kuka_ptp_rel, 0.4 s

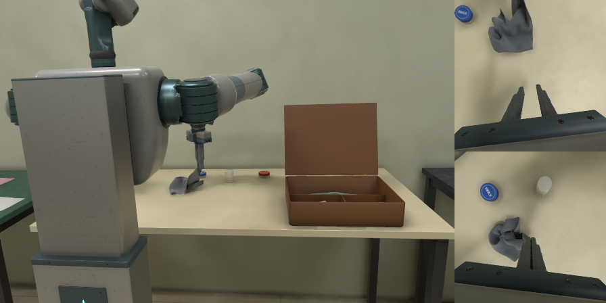R joints 95 21 -113 83 -82 69 -80, 675 -104 113, 0 0 -100, -64 -77 0, 2. L joints 85 43 -99 104 -90 66 -13, 591 172 102, 0 -24 -97, -95 -29 7, 33. Torso joints 745. Base. Camera -830 -437 535, 96 13 -23, 13 -99 -4

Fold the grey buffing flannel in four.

R: PTP_REL {A1 -0.07, A2 4.49, A3 -1.49, A4 5.09, A5 -1.72, A6 -2.10, A7 15.60}
R: GRIP(2.9)
